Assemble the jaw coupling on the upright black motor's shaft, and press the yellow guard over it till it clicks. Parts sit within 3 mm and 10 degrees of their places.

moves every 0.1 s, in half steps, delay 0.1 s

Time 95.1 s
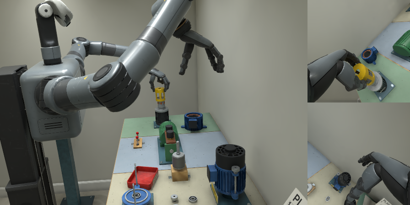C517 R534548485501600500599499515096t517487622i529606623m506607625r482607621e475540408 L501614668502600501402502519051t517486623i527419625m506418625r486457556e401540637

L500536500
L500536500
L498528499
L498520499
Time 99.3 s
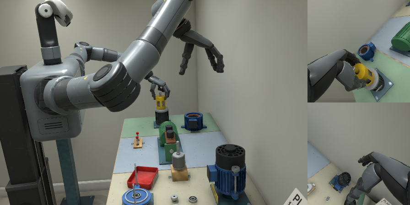C517 R534548485501600500599499515096t517487622i529606623m506607625r482607621e475540408 L501625668502600500402502519048t515484623i527419624m506418624r486457557e403545638

L497514501
L497522501
L497528501
L497534501
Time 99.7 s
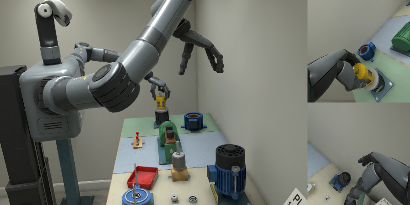C517 R534548484501600500599499515096t517487622i529606623m506607625r482607621e475540408 L501625668503600501402503519048t515484623i527419624m506418624r486457557e403546638

L497538501
R506502506 L496538502
L498536503
L498526503
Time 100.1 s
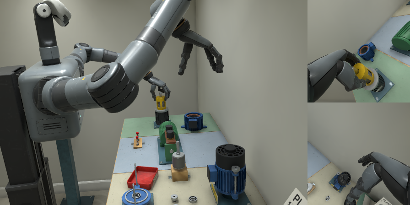C517 R534548483501600500599499515096t517487622i529606623m506607625r482607621e475540408 L501625667503600502402503519048t515484623i527420624m506419624r486457557e403547638

L498514503
L496506502
L497498501
L497496501
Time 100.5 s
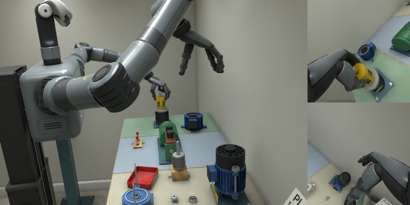C517 R535548485501600500599499515096t517487622i529606623m506607625r482607621e475540408 L501625668502600501402502519048t515484623i527420624m506418624r486457557e403545638

hold
R497498501 L497496501
Lt506454483i498525495m500524493
L497498501
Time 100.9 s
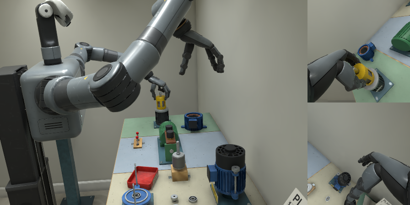C517 R534548485501600500599499515096t517487622i529606623m506607625r482607621e475540408 L501624668502600501402502519048t515484623i527420624m506419624r486457557e403545638

hold
L497498501
L497490501
L497480501
L500474500
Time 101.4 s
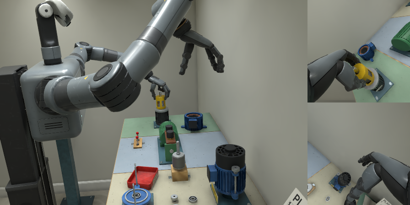C517 R534548485501600500599499515096t517487622i529606623m506607625r482607621e475540408 L500623668502600501402502519048t515484623i527420624m506418624r486457557e402544637

L500474500
R499500497 L501484498
L501498498
R500500500 L500512500
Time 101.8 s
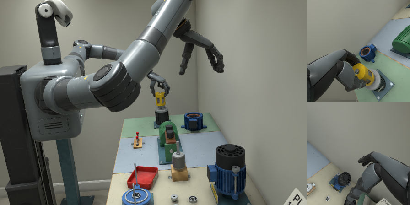C517 R534548485501600500599499515096t517487622i529606623m506607625r482607621e475540408 L501619668502600501402502519048t515484623i527420624m506418624r486457557e402542637

L500522500
L500522500
L500518500
L498512499
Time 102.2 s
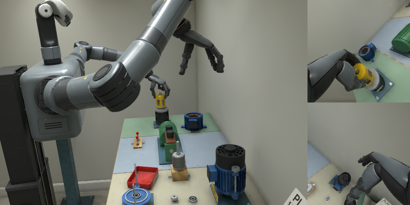C517 R534548485501600500599499515096t517487622i529606623m506607625r482607621e475540408 L501623668502600501402502519048t515484623i527420624m506418624r486457557e402545638

L498510499
L500508500
L497510501
L497510501
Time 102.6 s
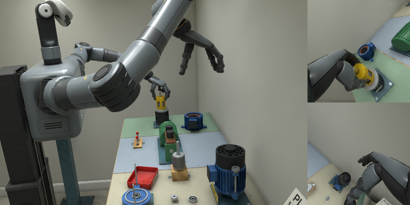C517 R534548484501600500599499515096t517487622i529606623m506607625r482607621e475540408 L501625668502600501402502519048t515484623i527420624m506418624r486457557e403546638

L497512501
R501500503 L496512502
hold
hold
L496516502
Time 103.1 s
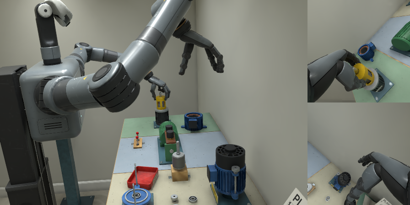C517 R534548484501600500599499515096t517487622i529606623m506607625r482607621e475540408 L501625668502600501402502519048t515484623i527420624m506418624r486457557e403546638

L496520502
L496524502
L496528502
L497528501
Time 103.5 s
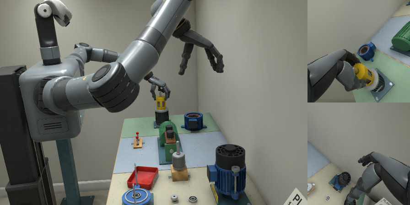C517 R534548484501600500599499515096t517487622i529606623m506607625r482607621e475540408 L501625668503600501402503519048t514484623i527420624m506418624r486457557e403546638

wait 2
L496530502
L496534502
L496538502
L496542502
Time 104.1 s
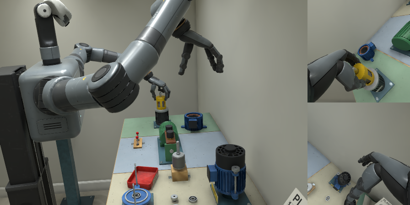C517 R534548484501600500599499515096t517487622i529606623m506607625r482607621e475540408 L501625667503600502402503519048t514484623i527420624m506418624r486457557e403547638

hold
hold
hold
L496530502
L496520502
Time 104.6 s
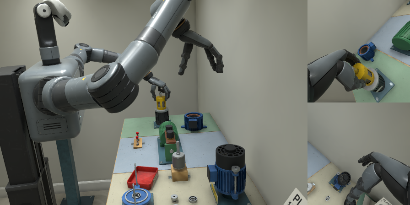C517 R534548484501600500599499515096t517487622i529606623m506607625r482607621e475540408 L501626667504600502402503519048t514484623i527420624m506418624r486457557e403547638

L496512502
L496504502
R501500503 L496498502
R499500502 L496492502
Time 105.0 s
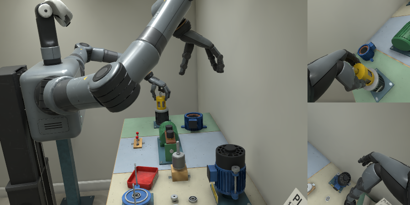C517 R535548485501600500599499515096t517487622i529606623m506607625r482607621e475540408 L501625667502600501402502519048t514484623i527420624m506418624r486457557e403546638

L495492501
hold
L496492502
hold
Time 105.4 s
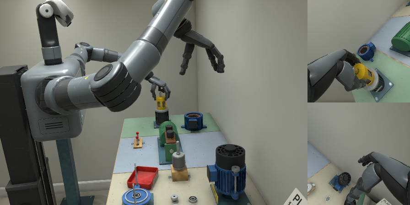C517 R535548485501600500599499515096t517487622i529606623m506607625r482607621e475540408 L501625668502600500402502519048t514484623i527419624m506418624r486457557e403546638

L495492501500498500500t505464490i498519497m500519496
L496494502t501487498i499507499m500507499
L496498502t500501500i500499500m500499500
Lt500501500i500499500
Lt500502500i500499500m500499500
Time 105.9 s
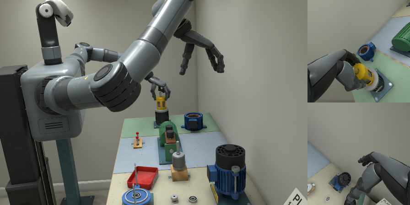C517 R535548485501600500599499515096t517487622i529606623m506607625r482607621e475540408 L501625668502600500402502519052t514485623i527417624m506416625r486457557e403546638

L496498502t500502500i500499500m500499500
L499496502t501506500i500496500m500496500r500501501
L500486500t502512500i501490500m500490500r500501505
L500472500t502515500i501485500m500485500r500503507
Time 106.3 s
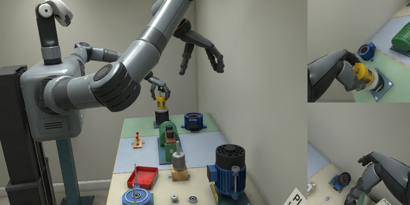C517 R534548485501600500599499515096t517487622i529606623m506607625r482607621e475540408 L501624668502600500402502518063t515491623i527412625m506411625r487458558e402545638

L498452499t502511500i501489500m500490500r500502507
L498436496500502500500t501505500i500497500m500498500r500501505
L493422489i500504500m500503500
L487416476i500505500m500505500r500500502
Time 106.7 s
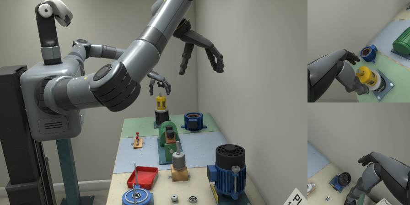C517 R534548485501600500599499515096t517487622i529606623m506607625r482607621e475540408 L500613668502600500402502519083t517501624i528402625m506402625r487460565e400537636

L472428453
L458452435
L455468435
L465476446e468454464
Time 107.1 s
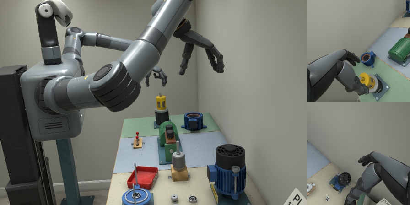C517 R534548485501600500599499515096t517487622i529606623m506607625r482607621e475540408 L493600657502600501402502519079t517501624i528406625m506406625r487460567e394519626

L476484462e470478480
L484490476e477490488
L490496489e487496494
R500500500
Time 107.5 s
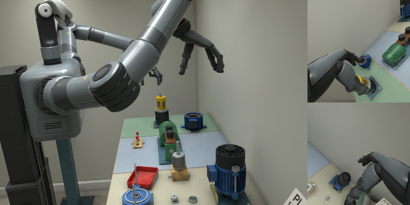C517 R534548485501600500599499515096t517487622i529606623m506607625r482607621e475540408 L488596649502600500402502519079t517501624i528406625m506406625r487460567e389515623

hold
hold
hold
hold
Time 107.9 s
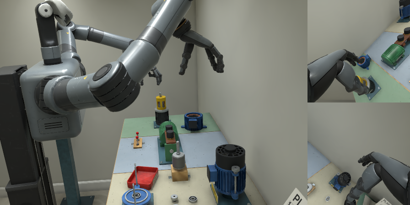C517 R534548485501600500599499515096t517487622i529606623m506607625r482607621e475540408 L488596649502600500402502519079t517501624i528406625m506406625r487460567e389516623

hold
R500500500
hold
hold
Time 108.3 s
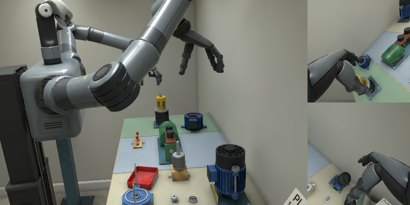C517 R534548485501600500599499515096t517487622i529606623m506607625r482607621e475540408 L488596649502600500402502519079t517501624i528406625m506406625r487460567e389516623

hold
hold
hold
hold
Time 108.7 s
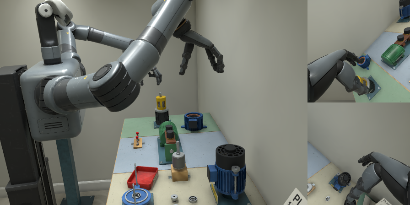C517 R534548485501600500599499515096t517487622i529606623m506607625r482607621e475540408 L488596649502600500402502519079t517501624i528406625m506406625r487460567e389516623

done
